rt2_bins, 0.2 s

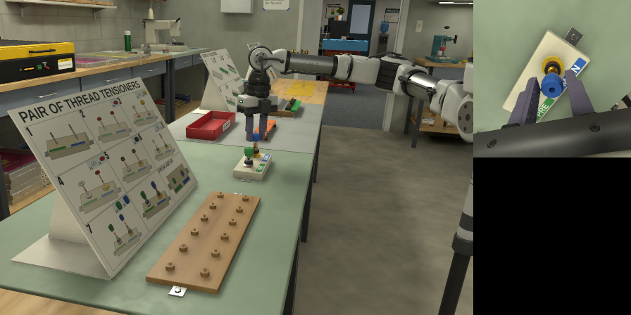R 642 -415 84, 1 0 -100, -88 -48 -1, 33. Camera 781 711 399, -7 -94 -32, -100 7 3

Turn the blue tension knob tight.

0 128 128 128 127 129 211 179
